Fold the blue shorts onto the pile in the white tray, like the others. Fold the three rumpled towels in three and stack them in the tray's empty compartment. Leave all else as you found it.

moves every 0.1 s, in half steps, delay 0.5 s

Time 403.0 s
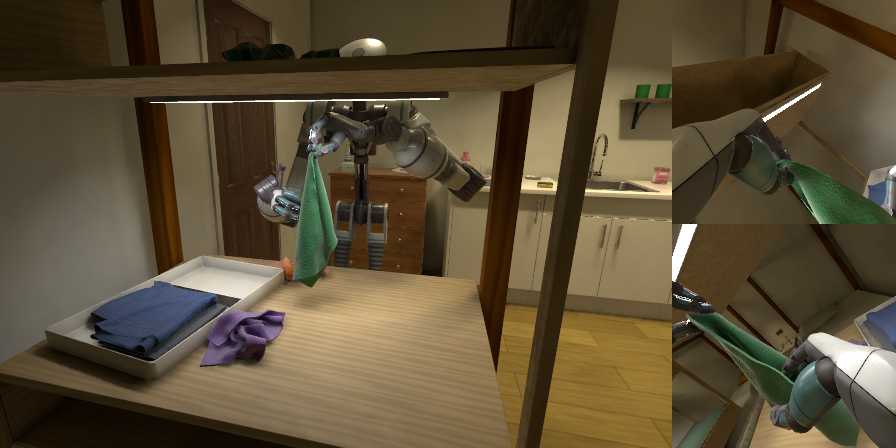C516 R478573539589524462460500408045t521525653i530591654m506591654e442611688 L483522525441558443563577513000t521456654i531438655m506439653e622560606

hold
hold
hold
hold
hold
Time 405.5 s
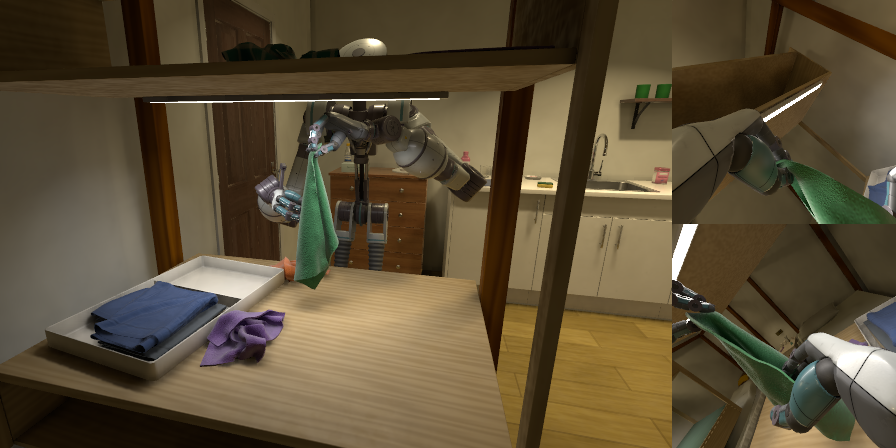C516 R478573539589524462460500408045t521525653i530591654m506591654e442611688 L483522525441558443563577513000t521456654i531438655m506439653e622560606

hold
hold
hold
hold
hold
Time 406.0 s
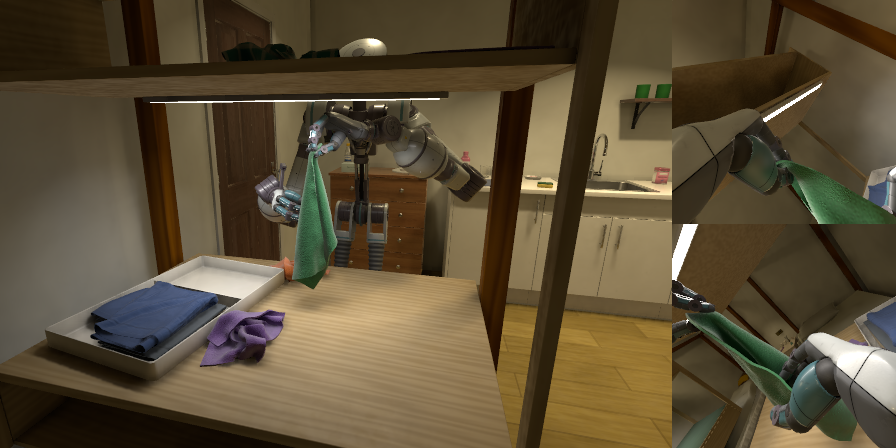C516 R478573539589524462460500408045t521525653i530591654m506591654e442611688 L483522525441558443563577513000t521456654i531438655m506439653e622560606

hold
hold
hold
hold
hold
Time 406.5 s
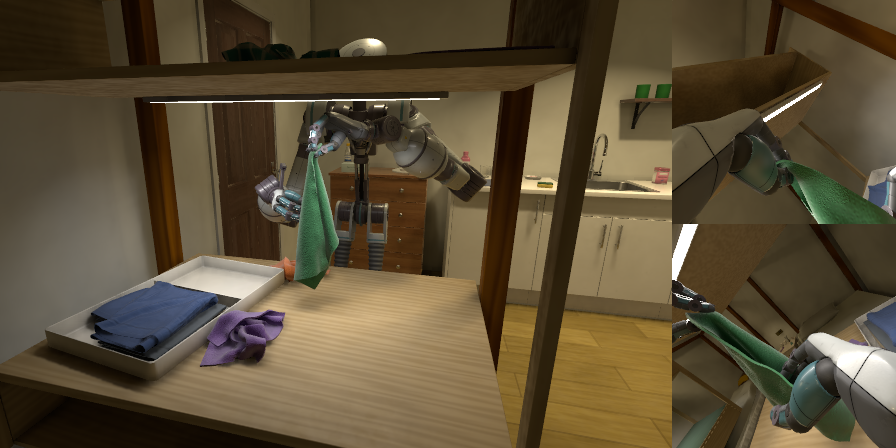C516 R478573539589524462460500408045t521525653i530591654m506591654e442611688 L483522525441558443563577513000t521456654i531438655m506439653e622560606

hold
hold
hold
hold
hold
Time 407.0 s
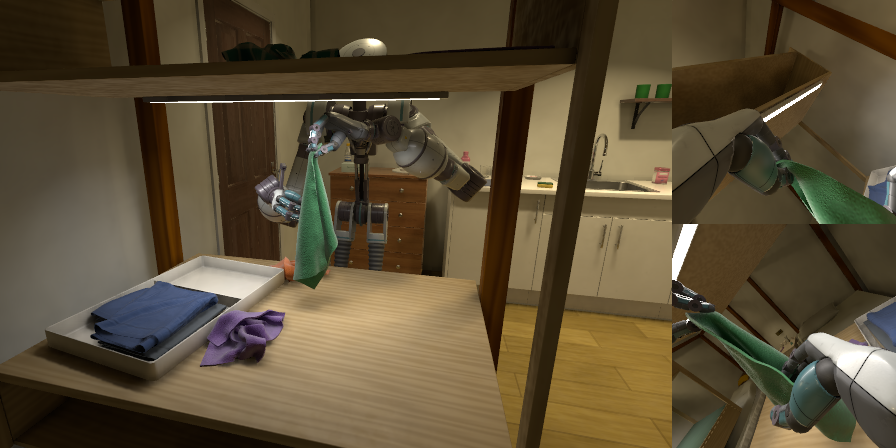C516 R478573539589524462460500408045t521525653i530591654m506591654e442611688 L483522525441558443563577513000t521456654i531438655m506439653e622560606

hold
hold
hold
hold
hold
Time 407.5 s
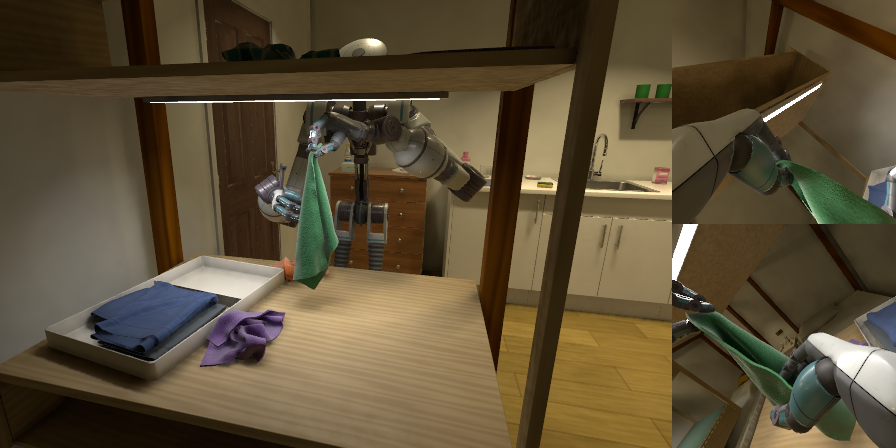C516 R478573539589524462460500408045t521525653i530591654m506591654e442611688 L483522525441558443563577513000t521456654i531438655m506439653e622560606

Rt500501500
Rt500505500i500497500m500496500
Rt500506500i500495500m500495500
Rm500495500
Rt500504500i500495500m500495500
Rt500504500i500495500m500495500
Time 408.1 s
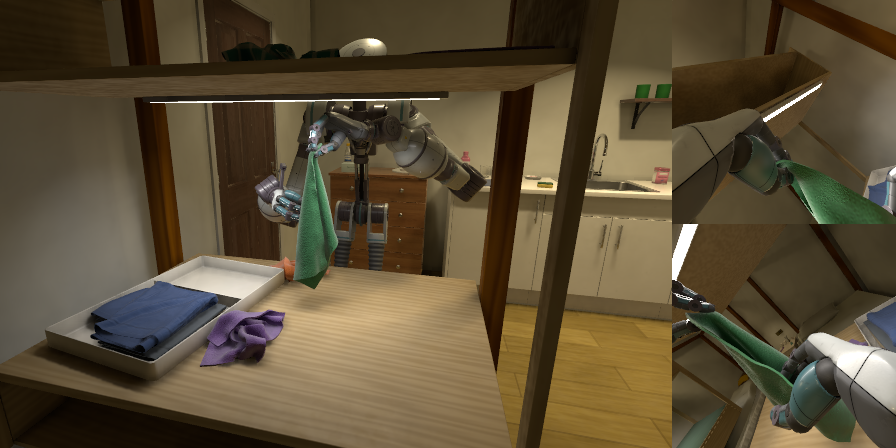C516 R478573539589524462460500408045t521525653i530591654m506591654e442611688 L483522525441558443563577513000t521456654i531438655m506439653e622560606

Rt500504500i500495500m500495500
Rt500504500i500495500m500495500
Rt500504500i500495500m500495500
Rt500505500i500495500m500495500
Rt499505500i500495500m500495500
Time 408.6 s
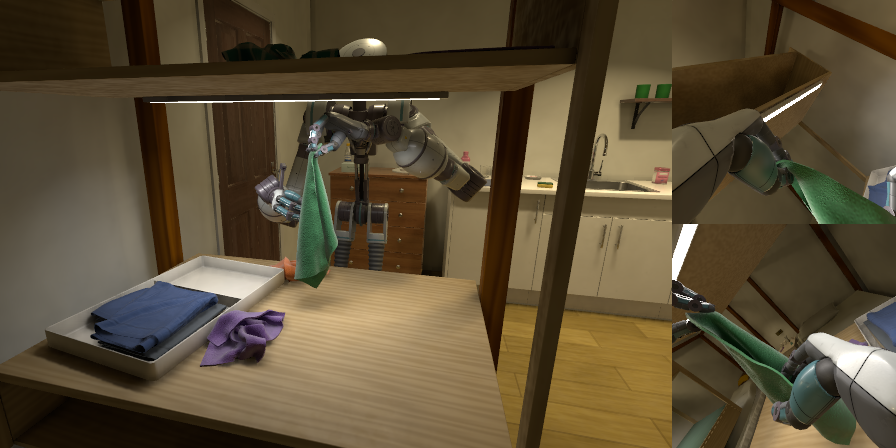C516 R478573539589524462460500408032t522532653i530584654m506584654e442611688 L483522525441558443563577513000t521456654i531438655m506439653e622560606

Rt499505500i500495500m500495500
Rt500505500i500495500m500495500
Rt500505500i500495500m500495500
Rt500505500i500495500m500495500
Rt500505500i500495500m500495500
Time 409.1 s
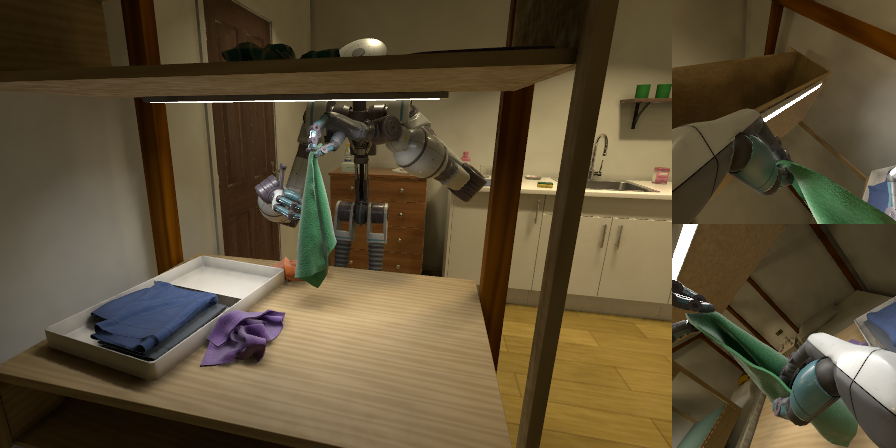C516 R478573539589524462460500408019t522538653i530577655m506577655e442611688 L483522525441558443563577513000t521456654i531438655m506439653e622560606

Rt500505500i500494500m500494500
Rt500506500i500494500m500494500
Ri500492499m500494499
Rt501513496i500490497m501495498
Rt502527490i499482493m501490495
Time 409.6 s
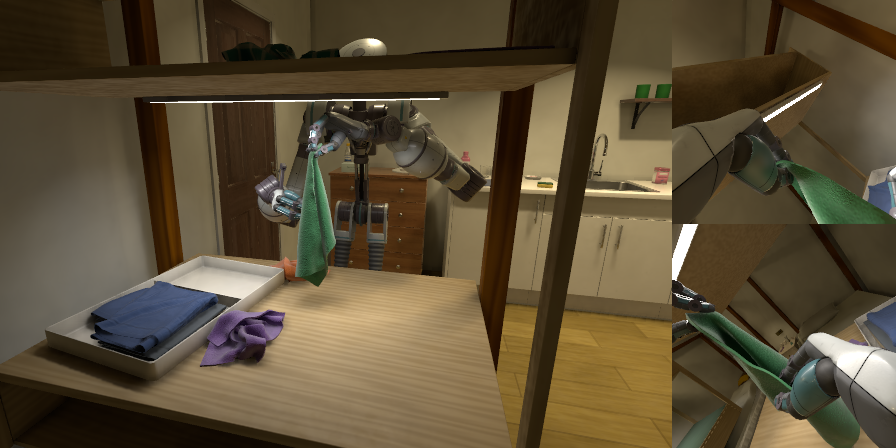C516 R478573539589524462460500408002t521546654i530569655m506568655e442611688 L483522525441558443563577513000t521456654i531438655m506439653e622560606

Rt504538484i498475489m501487493
Rt504540483i498474488m501486493
hold
hold
hold
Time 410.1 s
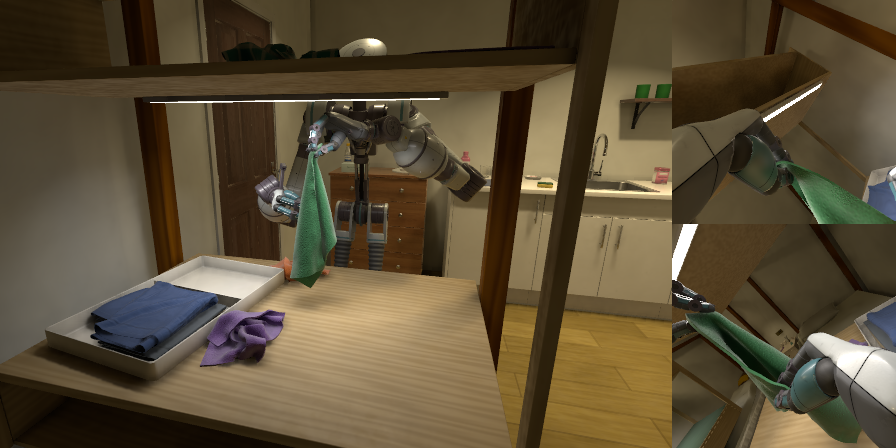C516 R478573539589524462460500408000t521545655i530566656m505564656e442611688 L483522525441558443563577513000t521456654i531438655m506439653e622560606

hold
hold
hold
hold
hold
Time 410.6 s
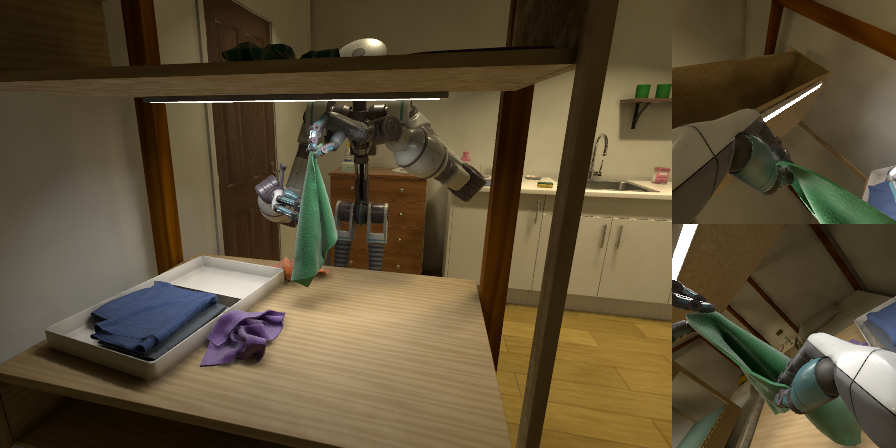C516 R478573539589524461460500408000t521547655i530565656m505563655e442611688 L483522525441558443563577513000t521456654i531438655m506439653e622560606

R481486506504498510500 L500500506506490495500
R464474514506496521500 L498498510512478489500
R454464518509494527500 L494496514515472486500
R454468518510494526500 L494498511515472486500
R455466517510492526500 L497500511515472486500
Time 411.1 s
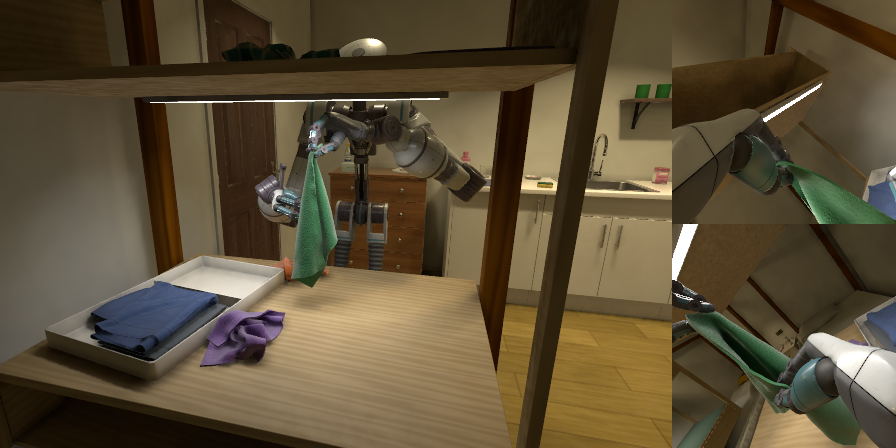C516 R478573539589524462460500408000t521547655i530565656m505563655e442611688 L483522525441558443563577513000t521456654i531438655m506439653e622560606

R458466517509492527500 L500500508515470486500
R460466515509492527500 L498498510518472487500
R457466515510494526500 L498498510518472487500
R457464515510494526500 L497498511515472486500
R458464514509494527500 L495500510515476486500
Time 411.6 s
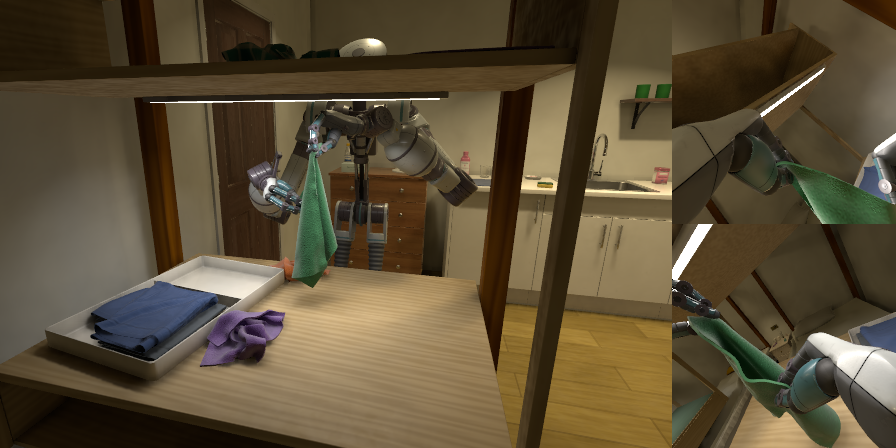C516 R469567543584543467464499407000t521547655i530565656m505563655e426603684 L483522527458569440565568533000t521456654i531438655m506439653e610565605

R463460510504496531500 L494500508515484489500
R469454504501498534500 L494498505514492495500
R473454503501500534500 L493502504514496498500
R472454504499500534500 L493502504514498498500
R469454504499500534500 L493500504514498498500
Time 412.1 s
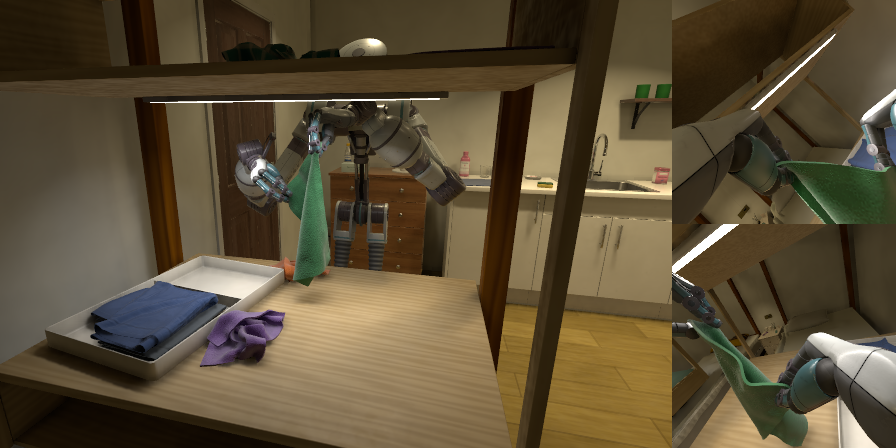C516 R457559548573564476470499405000t521547655i530565656m505562655e410590678 L484522529481580443560555558000t521456654i531438655m506439653e598562599

R469454504500500533500 L491500505514496498500
R470454503500500533500 L491502505514496498500
R472456504499500534500 L491502505513498499500
R472456504499500534500 L494500503513498499500
R470454503500500535500 L493502504514496498500
